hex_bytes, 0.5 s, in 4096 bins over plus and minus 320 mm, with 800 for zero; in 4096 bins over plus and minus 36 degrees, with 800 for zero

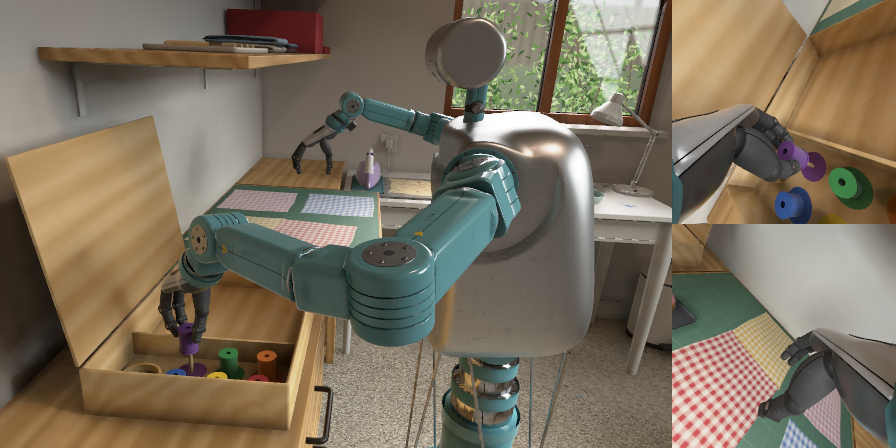R -54 340 1488, 0 100 0, -100 0 -2, 73, tips 15 3 125, 21 91 125, 4 91 125. L -226 446 732, 0 100 0, 81 0 -58, 23, tips 14 -28 125, 24 -67 125, 6 -66 125. Base. Camera 532, 1 32 95, 100 -4 0

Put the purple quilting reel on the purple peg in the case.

8008008008008008003D880080080080080080080080080080180B860800800800E85800800800800800800800800800800800800
